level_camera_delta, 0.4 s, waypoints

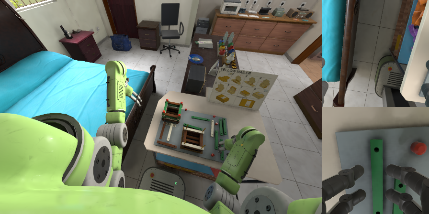R 414 732 175, 0 100 0, -96 0 28, 27, tips 19 -22 147, 18 22 147, -18 22 147, -18 -22 147. L -213 565 444, 0 100 0, 100 0 -9, 126, tips 18 74 147, 18 -74 147, -18 -74 147, -18 74 147. Base. Camera 779, 0 81 58, 100 0 0

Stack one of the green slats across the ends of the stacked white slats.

R502520503500500500501i500500500m500500500r500500500 L500500500500500500500
